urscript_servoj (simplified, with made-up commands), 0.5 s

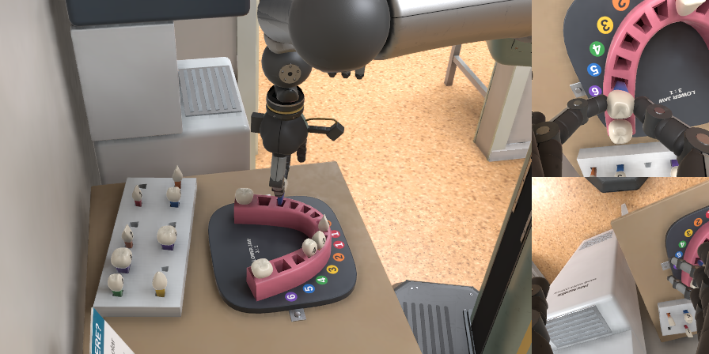R joints 118 12 -99 128 -70 20 118, 337 -1 271, 0 0 -100, 0 100 0, 126, tips 0 -75 145, 23 74 147, 0 74 147, -23 74 147. L joints 98 40 -117 120 -68 -6 73, 430 183 103, 1 0 -100, 8 100 0, 18, tips 0 19 144, 23 -81 144, 0 -17 146, -23 -78 145. Torso joints 784. Camera 364 1017 790, 9 -77 -63, -99 -12 2
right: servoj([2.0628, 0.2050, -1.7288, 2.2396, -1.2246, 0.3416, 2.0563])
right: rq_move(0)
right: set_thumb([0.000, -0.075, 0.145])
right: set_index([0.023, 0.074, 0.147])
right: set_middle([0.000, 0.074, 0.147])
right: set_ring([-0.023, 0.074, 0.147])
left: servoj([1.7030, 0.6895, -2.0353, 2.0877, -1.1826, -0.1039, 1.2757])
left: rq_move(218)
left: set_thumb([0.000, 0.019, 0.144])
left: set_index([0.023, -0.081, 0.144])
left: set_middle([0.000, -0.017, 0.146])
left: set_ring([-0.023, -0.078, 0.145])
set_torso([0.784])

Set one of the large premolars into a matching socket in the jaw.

left: servoj([1.6484, 0.6698, -2.0708, 2.0429, -1.1291, -0.1555, 1.2447])
left: rq_move(248)
left: set_thumb([0.000, -0.003, 0.134])
left: set_middle([0.000, 0.016, 0.128])
